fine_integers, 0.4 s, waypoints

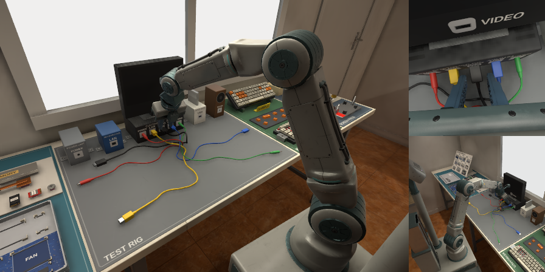R 635 205 69, 45 1 -89, 1 -100 0, 32. Camera -73 477 505, 71 -45 -54, -51 -86 4
63518,20532,6906,-30520,-200,-7215,3166

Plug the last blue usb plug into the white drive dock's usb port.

60325,11616,9215,-30739,7234,-6998,3166
